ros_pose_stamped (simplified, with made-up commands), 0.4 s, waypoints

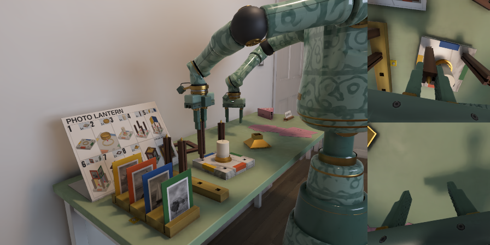R 400 -326 86, 1 1 -100, 97 -23 0, 62. L 506 112 167, 0 -1 -100, -59 -81 1, 19. Base. Camera 347 1007 394, 24 -94 -23, -97 -23 -5
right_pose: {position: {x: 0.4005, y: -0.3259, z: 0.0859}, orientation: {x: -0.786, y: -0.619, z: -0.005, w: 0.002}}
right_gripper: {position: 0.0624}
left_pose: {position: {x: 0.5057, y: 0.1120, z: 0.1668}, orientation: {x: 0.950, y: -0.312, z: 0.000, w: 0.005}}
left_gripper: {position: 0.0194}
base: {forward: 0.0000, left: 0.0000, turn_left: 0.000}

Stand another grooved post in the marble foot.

right_pose: {position: {x: 0.4004, y: -0.3258, z: 0.0860}, orientation: {x: -0.786, y: -0.619, z: -0.005, w: 0.002}}
left_pose: {position: {x: 0.5054, y: 0.1120, z: 0.1571}, orientation: {x: 0.950, y: -0.312, z: 0.001, w: 0.005}}
left_gripper: {position: 0.0000}
base: {forward: 0.0000, left: -0.0002, turn_left: 0.000}
